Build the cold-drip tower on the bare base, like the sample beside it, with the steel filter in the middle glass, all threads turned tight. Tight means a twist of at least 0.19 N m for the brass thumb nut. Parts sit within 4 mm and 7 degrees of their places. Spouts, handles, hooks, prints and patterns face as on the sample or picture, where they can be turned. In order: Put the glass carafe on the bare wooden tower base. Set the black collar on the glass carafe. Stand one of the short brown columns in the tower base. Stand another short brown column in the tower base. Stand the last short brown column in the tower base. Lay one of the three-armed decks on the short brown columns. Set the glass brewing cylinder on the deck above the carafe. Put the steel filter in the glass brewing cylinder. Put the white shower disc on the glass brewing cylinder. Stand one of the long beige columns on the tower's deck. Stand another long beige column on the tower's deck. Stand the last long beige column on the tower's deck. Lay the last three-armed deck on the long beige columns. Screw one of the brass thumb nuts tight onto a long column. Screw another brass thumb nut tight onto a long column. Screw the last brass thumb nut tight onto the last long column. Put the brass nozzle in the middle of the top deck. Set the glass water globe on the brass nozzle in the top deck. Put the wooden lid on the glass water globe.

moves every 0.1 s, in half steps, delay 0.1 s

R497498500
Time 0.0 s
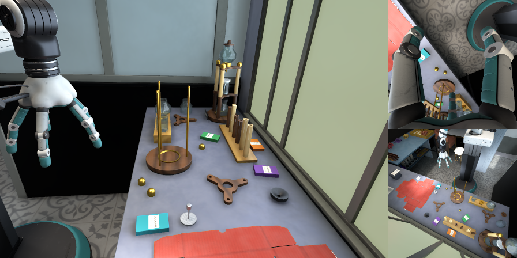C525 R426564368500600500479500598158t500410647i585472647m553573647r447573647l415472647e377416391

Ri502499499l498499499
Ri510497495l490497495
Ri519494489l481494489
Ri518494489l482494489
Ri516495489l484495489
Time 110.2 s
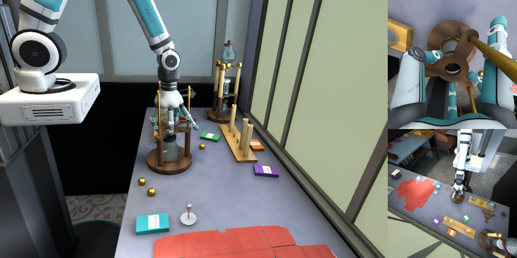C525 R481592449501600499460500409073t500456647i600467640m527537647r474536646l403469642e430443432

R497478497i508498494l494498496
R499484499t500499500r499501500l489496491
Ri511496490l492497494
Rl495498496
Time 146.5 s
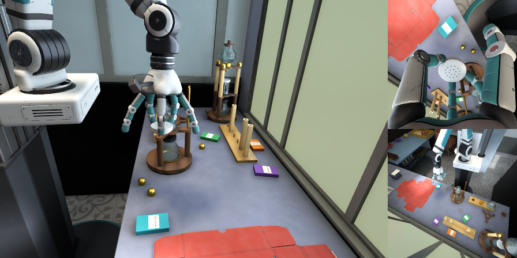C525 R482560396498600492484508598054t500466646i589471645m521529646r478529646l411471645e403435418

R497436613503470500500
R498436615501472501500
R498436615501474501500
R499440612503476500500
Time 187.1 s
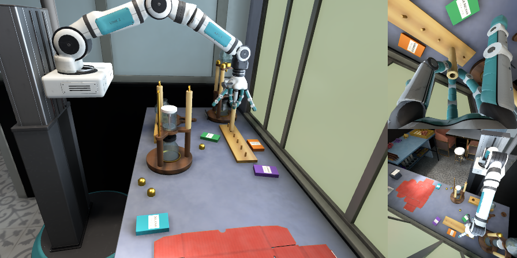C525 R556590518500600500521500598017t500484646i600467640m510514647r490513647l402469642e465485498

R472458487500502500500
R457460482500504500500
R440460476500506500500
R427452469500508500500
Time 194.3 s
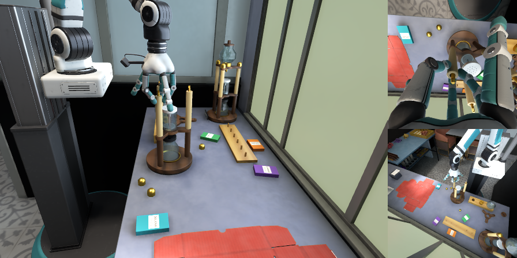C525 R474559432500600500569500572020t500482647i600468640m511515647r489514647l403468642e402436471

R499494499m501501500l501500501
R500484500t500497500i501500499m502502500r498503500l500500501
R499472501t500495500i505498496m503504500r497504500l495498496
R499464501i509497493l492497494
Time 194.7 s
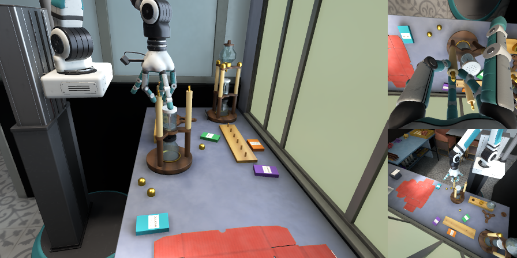C525 R475557432500600500570500572024t500480647i599468641m512516647r488516647l402468642e402436472

R499464499i508497494l488496490
R499476499l488496491
Ri507497494l492498494
Ri506498494
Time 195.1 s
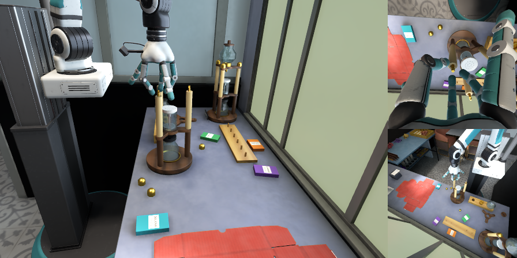C525 R474551432500600500570500572031t500477647i607466635m514519647r486519647l393465635e398435474

R500500500i504499496l495499496
R500496500t500499500i504499496r500501500
R500484500t500495500i502499498m502503500r498504500
R500468503500496500500t500492500i505498496m504506500r496507500l498499498
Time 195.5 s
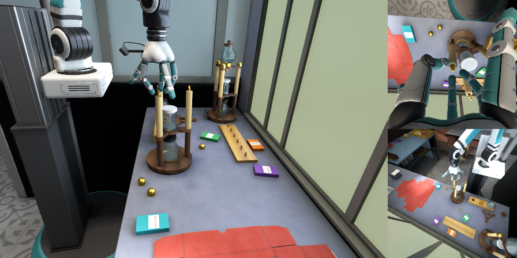C525 R475550432500600500570500572033t500475647i608465633m514520647r486520647l388464630e398435474

R499448511500490500500t500490500i502499498m506508500r494509500
R502436523500488500500t500489500i504499496m507510500r493510500
R506442543500486500500t500489500m507510500r493510500
R510462561500484500500t500489500m507510500r493510500
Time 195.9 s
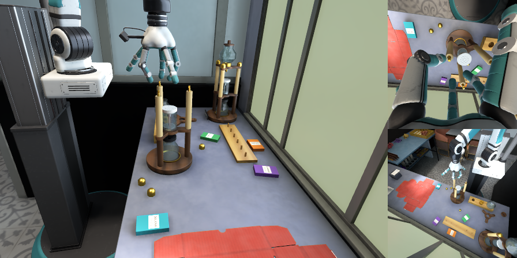C525 R475538437500600500563500577058t500463647i612464630m521530647r479530647l387463629e391434478

R514490584500478500500t500489500m507510500r493510500
R516514601500474500500t500488500m507510500r492510500
R517528611501468501500t500488500m507510500r492510500
R517534617503464500500t500488500m508510500r493510500
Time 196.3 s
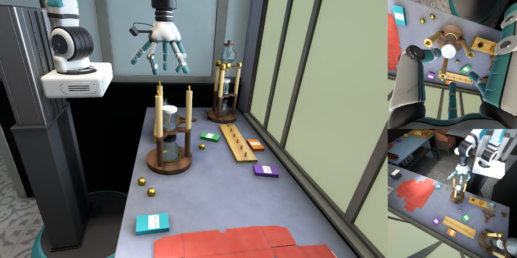C525 R479539458500600499548501588086t500448647i613464629m529541647r470541647l387463629e389434480

R518540618503462500500t500489500m508510500r493510500
R517540617501462499500t500491499m506508499r494508499
R517538617501460499500
R518538618503458500500r498502500
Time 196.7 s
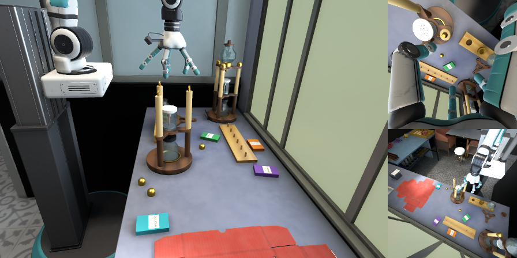C525 R482547483500600499521501598110t500437646i613464629m537551647r463551646l387463629e394435480

R519538617503458500500t500499500
R519540617501458499500
R519538617501458499500
R517538617503458500500
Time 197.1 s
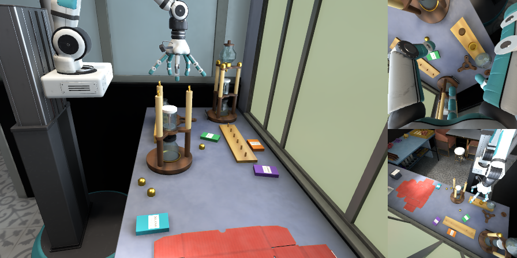C525 R487556509500600499490501599112t500436646i613464629m538552646r462552647l387463629e405436486

R518538616503458500500
R518540616503460500500
R518542616501462499500
R518546613501464499500
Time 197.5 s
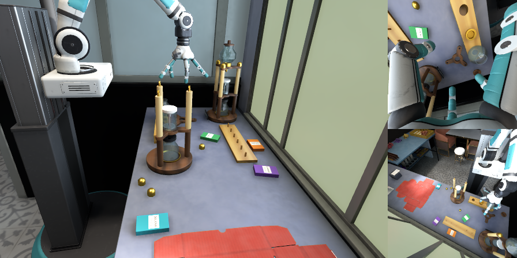C525 R490563531499600499465501594112t500436646i613464629m538552646r462552647l387463629e415440493

R517562603503468500500
R514580590503470500500
R511598566501472499500
R506612543501476499500
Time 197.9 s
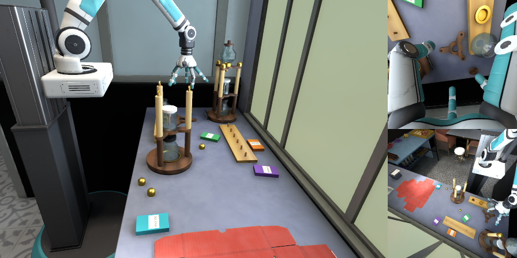C525 R494581554499600499441501581112t500436646i613464629m538552646r462552647l387463629e430452510

R503620519503484500500
R501618504503492500500
R500604497503496497500
R499586496
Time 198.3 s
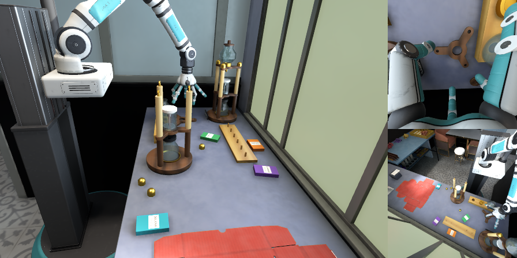C525 R494605557499600500435500576112t500436646i613464629m538552646r462552647l387463629e441464519

R499560496
R500538497
R499516499
R499504499
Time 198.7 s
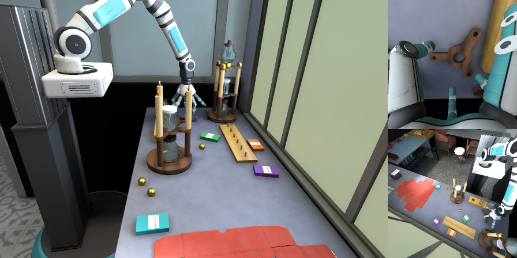C525 R494615556500600500435500576112t500436646i613464629m538552646r462552647l387463629e444469521

hold
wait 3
R499496496
hold
hold
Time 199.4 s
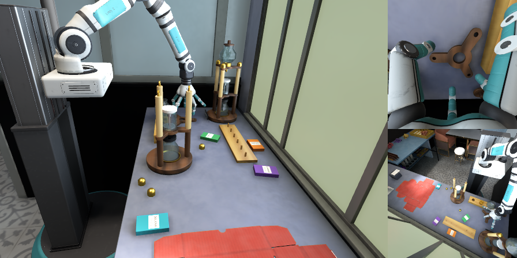C525 R494614556500600500435500576112t500436646i613464629m538552646r462552647l387463629e445470521

hold
R496508498
R496518498
R494530500
R494538500
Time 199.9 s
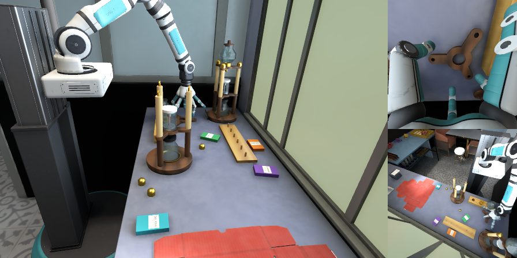C525 R494618556500600500435500576112t500436646i613464629m538552646r462552647l387463629e446472522

R497542500500500500500
R497540497
R497532497
R499520499
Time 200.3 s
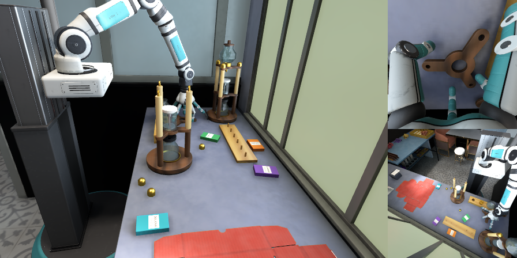C525 R493627557500600500435500576112t500436646i613464629m538552646r462552647l387463629e449478525

R499510499
hold
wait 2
R500500497t500504500m498497500r502498500
Rt500505500m497496500r503496500
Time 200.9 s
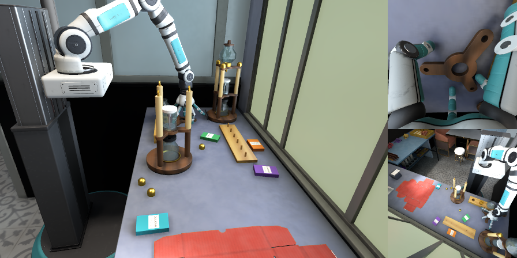C525 R493629557500600500435500576112t500436646i613464629m538552646r462552647l387463629e449479525

R499500496t500505500m497496500
R499498496t500504500m497496500r503496500
Rt500504500m497496500r503496500
Rt500505500m497496500r503496500
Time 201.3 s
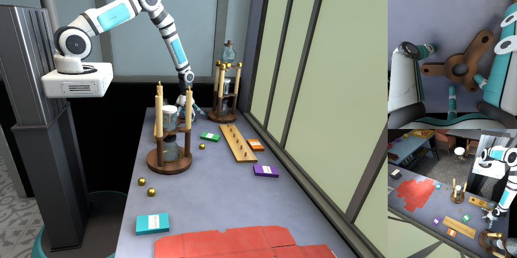C525 R494629556500600500435500576101t500441646i613464629m534547646r465548647l387463629e450479525

Rt500505500m497496500r503496500
Rt500505500m497496500r503496500
Rt500505500m497496500r503496500
Rt500505500m497496500r503496500
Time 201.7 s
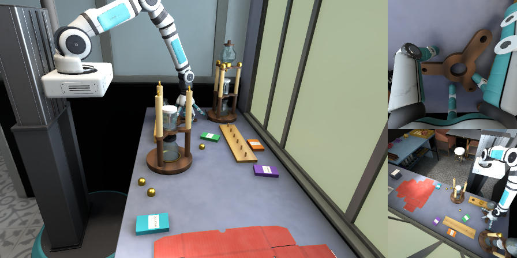C525 R494629556500600500435500576091t500447646i613464629m531543646r468544647l387463629e450479525

Rt500505500m497496500r503496500
Rt500505500m497496500r503496500
Rt500505500m497496500r503496500
Rt500505500m497496500r503496500
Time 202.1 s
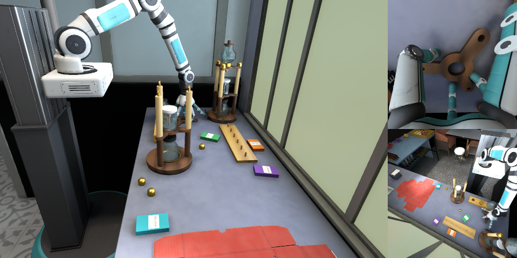C525 R494629556500600500435500576081t500453646i613464629m529540647r471540647l387463629e450479525

Rt500505500m497496500r503496500
Rt500505500m497496500r503496500
Rt500501500m499500500r503496500
Rt500499500r503496500
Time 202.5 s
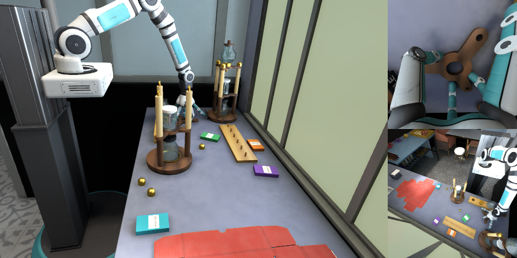C525 R494629556500600500435500576072t500458647i613464629m526537647r474536647l387463629e450479525

Rr503496500
Rr503496500
Rr503496500
Rr503496500
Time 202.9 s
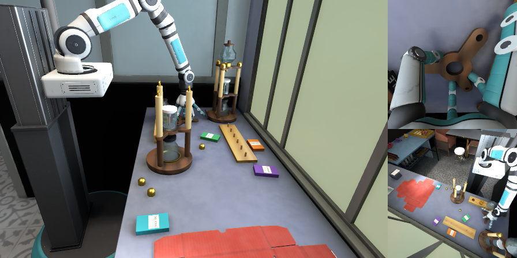C525 R494629556500600500435500576069t500457647i613464629m526537647r477531647l387463629e450479525

Rr503496500
Rr503496500
Rt500504499i499500501m499497499r502498499
Rt500507498i496501504m497494499r503496498l503501502
Rt500510497i494502505m495493498r504494497l506502506
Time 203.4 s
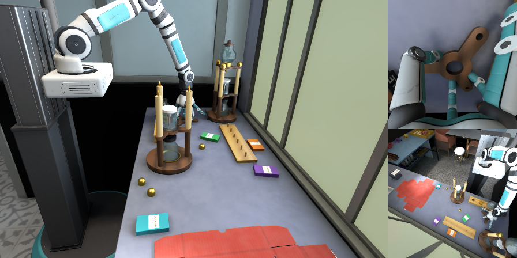C525 R494629556500600500435500576066t500456647i613464629m526537647r479528647l387463629e450479525

R499496499i494502505
R499482499t500509498i494502505l506502505
R500464497i494502505m495493498l506502505
R502442490i494502505l506502505
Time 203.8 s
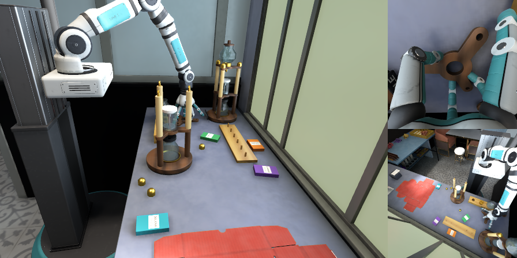C525 R494627556500600500435500576064t500458646i606466635m526536646r480528646l394466635e448477524

R505424479i494502504l506502504
R515412457i494502504l506502504
R525410435
R533416417499498501500i495502503l505502503
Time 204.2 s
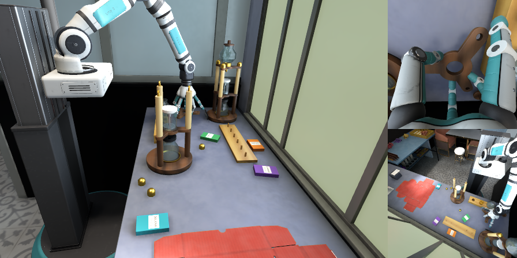C525 R496611550500600500435500576064t500458646i599468640m526536646r480528646l401468640e444465515

R535422407
R536426403500498500500
R536426403i497501502l503501502
R532426401
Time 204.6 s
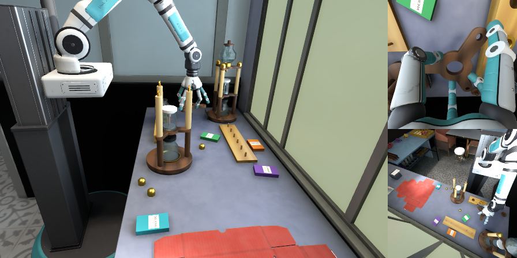C525 R503596533500600500434500575064t500458646i595469643m526536646r480528646l405469643e441457505

R526426401499498501500
R515424400i499500500l501500500
R507422400
R497420401499498499500
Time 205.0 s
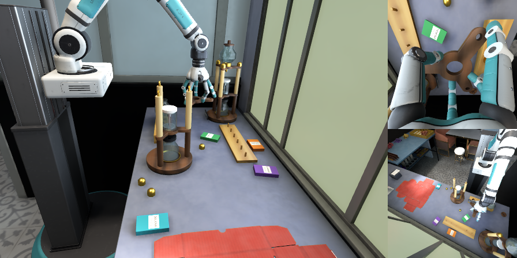C525 R509579510500600500433499574064t500458646i594470643m525536646r480528646l407470644e433448490

R488420400i497501501l502500501
R477422403
R468424405499498501500i496501502l503501501
R459424407
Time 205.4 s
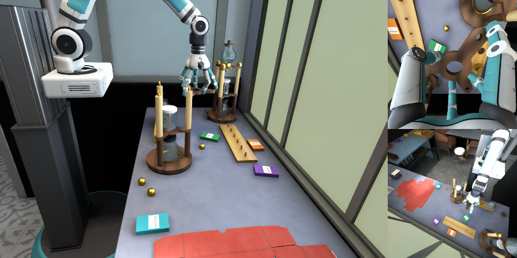C525 R505562489500600500432500574064t500458646i594470643m525536646r479528646l409470645e420441482

R451426410
R445426412
R444428414499498501500
R446432419
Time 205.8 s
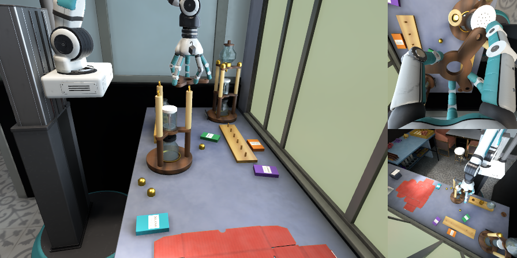C525 R495546470500600500432500573064t500458646i594470643m525536646r479528646l411471645e403436478

R450442427
R459462437
R467488449
R476518465
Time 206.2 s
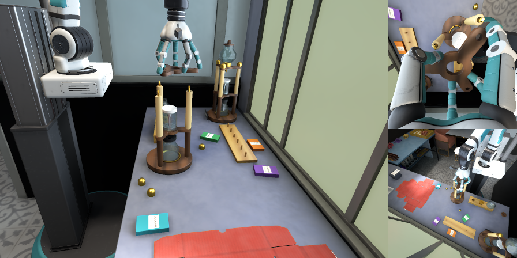C525 R485536455500600500431500572064t500458646i594470643m525536646r479528646l411471645e394435478

R486540478500498500500
R493542490
R497534494
R499518499
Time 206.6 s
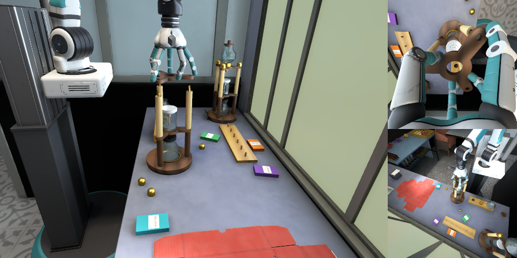C525 R483544451500600500430500572064t500458646i594470643m525536646r479528646l411471645e396435477

hold
hold
hold
hold
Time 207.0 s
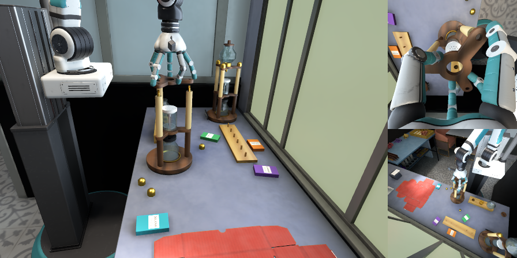C525 R483545451500600500430500572064t500458646i594470643m525536646r479528646l411471645e397435477

hold
R500500500
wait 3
R499500499
R497502497500502500500
R497504497500502497500
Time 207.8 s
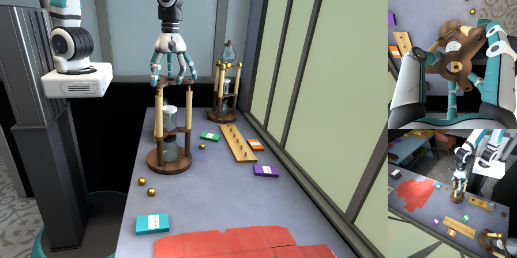C525 R483546451500600500431500572064t500458646i594470643m525536646r479528646l411471645e397435477

R497504497
R497506497
R499508499
R499508499i495501502r505495498
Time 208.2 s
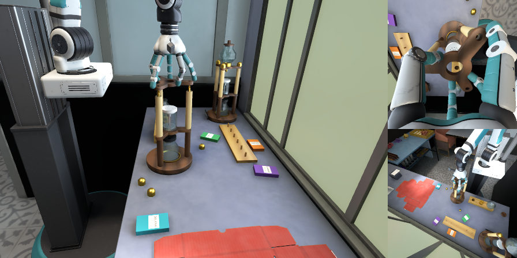C525 R482548451501600500431501572064t500458646i594470643m525536646r479528646l411471645e397435477

R499508499
R497508500
R497508500
R500508500
